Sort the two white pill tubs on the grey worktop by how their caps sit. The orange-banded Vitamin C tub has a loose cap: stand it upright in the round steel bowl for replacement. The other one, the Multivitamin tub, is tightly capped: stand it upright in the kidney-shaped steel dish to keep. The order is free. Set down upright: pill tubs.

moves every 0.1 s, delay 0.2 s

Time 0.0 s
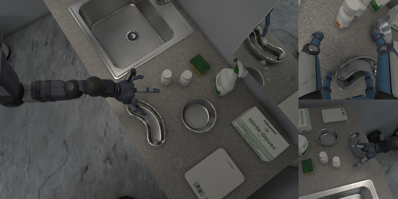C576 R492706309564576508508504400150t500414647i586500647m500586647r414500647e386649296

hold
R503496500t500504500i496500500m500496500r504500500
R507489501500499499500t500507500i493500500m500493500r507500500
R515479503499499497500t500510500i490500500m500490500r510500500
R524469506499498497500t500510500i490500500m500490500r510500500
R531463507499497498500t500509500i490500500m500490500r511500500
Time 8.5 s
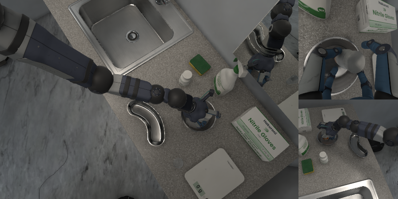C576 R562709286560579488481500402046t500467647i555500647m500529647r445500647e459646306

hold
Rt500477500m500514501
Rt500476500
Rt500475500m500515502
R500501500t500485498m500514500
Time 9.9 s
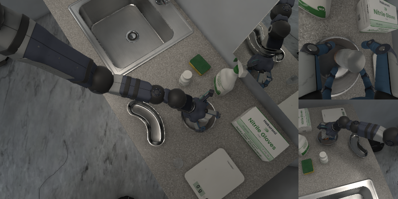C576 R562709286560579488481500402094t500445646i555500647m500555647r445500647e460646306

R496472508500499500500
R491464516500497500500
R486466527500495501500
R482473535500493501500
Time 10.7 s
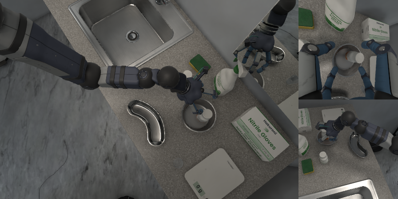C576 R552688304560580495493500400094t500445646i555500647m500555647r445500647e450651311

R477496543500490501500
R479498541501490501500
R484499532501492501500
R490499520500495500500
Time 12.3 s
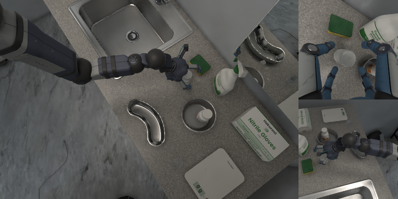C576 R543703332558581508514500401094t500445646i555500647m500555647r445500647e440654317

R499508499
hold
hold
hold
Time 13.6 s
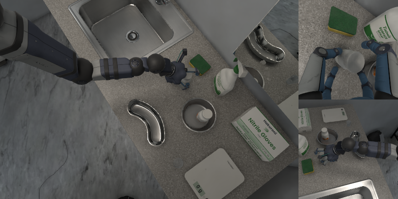C576 R543710331559581508514500401049t500468647i555500647m500533647r445500647e440654317

Rt500502499m501490498
Rm501489498
Rt500505498
R500499501t500508497m499491497
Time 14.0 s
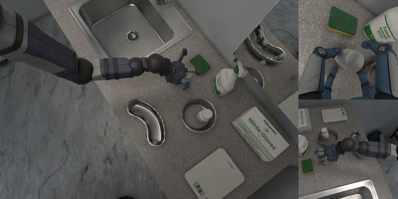C576 R543710331559581508514500401047t500466647i555500647m501529647r445500647e440654317

R500492501
R500483500
R498476498
R495473494500501500500
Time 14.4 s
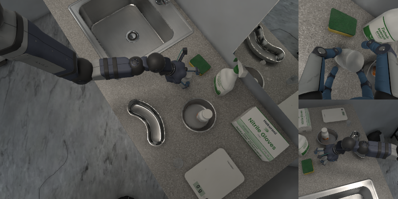C576 R543707332559581508514500401046t500467646i555500647m500529647r445500647e440654317

R484477483500504500500
R473484472500506500500
R465491465500508500500
R465493463500509500500
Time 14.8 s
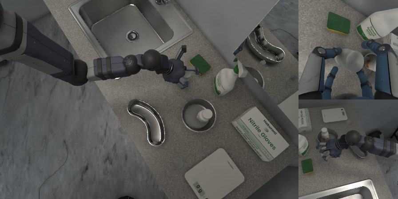C576 R540698328559580507511500401046t500467646i555500647m500529647r445500647e436655316

R464496462500510500500
R463497462500511500500
R463498462500512500500
R464499461499513500500
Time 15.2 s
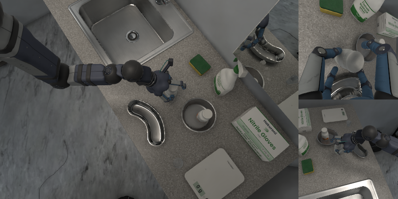C576 R522694310559580498496500400046t500467646i555500647m500529647r445500647e421657314

R464499461499513500500
R465500464500513500500
R473500472500511500500
R483500481499508500500
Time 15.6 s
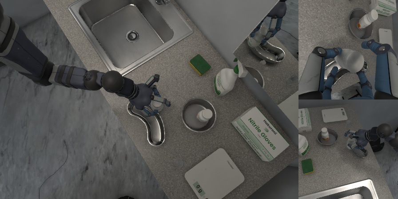C576 R506694294558580487477500403046t500467646i555500647m500529647r445500647e407656316

R492500489
hold
hold
hold
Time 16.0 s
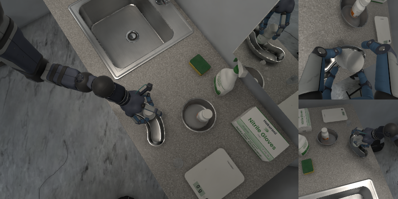C576 R499694287557580481468500405046t500467646i555500647m500529647r445500647e401655319

hold
hold
R499506500
R499513500
R499523500
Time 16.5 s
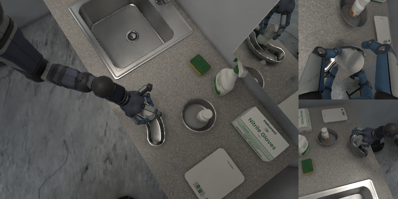C576 R499694287557580481468500405046t500467646i555500647m500529647r445500647e401655319

R500529499500501500500
R499526500
R499519500
R499513500
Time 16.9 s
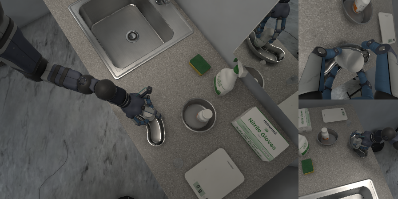C576 R499703287556580481468500405046t500467646i555500647m500529647r445500647e400655320

R500507500
R500503500
hold
hold
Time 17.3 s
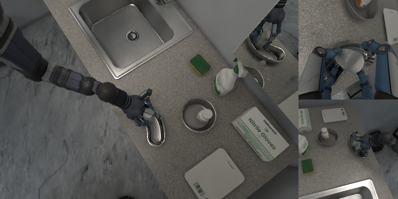C576 R499709287556580480468500405046t500467646i555500647m500529647r445500647e400655320

Rt500477500m500514501
Rt500475500m500515501
Rt500474500m500516502
Rm500514500
Rt500499500m500513499
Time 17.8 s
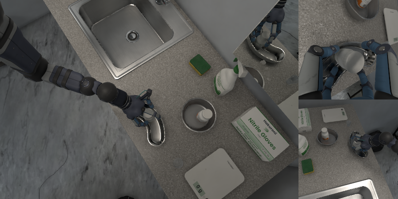C576 R498709287556580480467500405069t500452647i555500647m500537648r445500647e400655320

Rt500504500m500510498
hold
hold
hold
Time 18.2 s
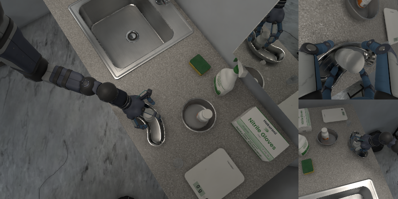C576 R499709287556580480468500405093t500441646i555500647m500551648r445500647e400655320

R500494500
R500486500
R500475500
R499465500
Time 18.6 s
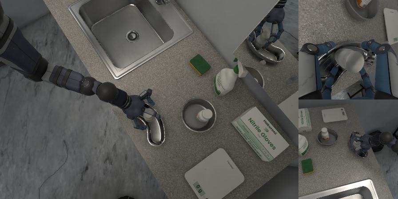C576 R499708287556580480468500405094t500445646i555500647m500555647r445500647e400655320

R499459501500500498500
R498457501499499497500
R494459501499499497500
R493463502499500497500
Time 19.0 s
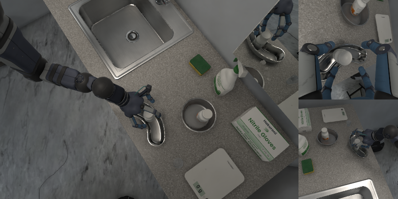C576 R498694287557580480467500405094t500445646i555500647m500555647r445500647e399654320

R491475503
R492487503
R495495502500500499500
hold
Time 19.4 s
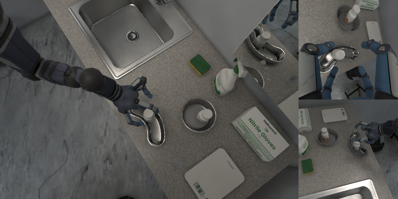C576 R495678288561577480468500405094t500445646i555500647m500555647r445500647e398654321

R500500500500500500500
hold
hold
hold
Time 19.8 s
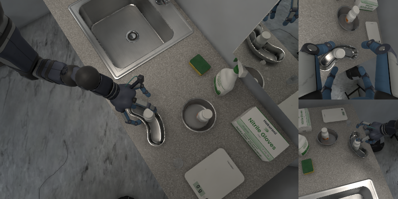C576 R494677288561577479468500405094t500445646i555500647m500555647r445500647e397654321

hold
hold
hold
hold
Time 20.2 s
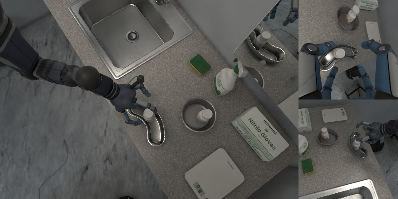C576 R494677288561577479468500405094t500445646i555500647m500555647r445500647e397654321

hold
hold
hold
hold
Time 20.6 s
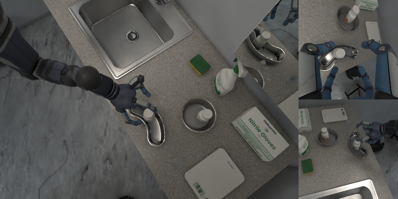C576 R494677288561577479468500405094t500445646i555500647m500555647r445500647e397654321

done
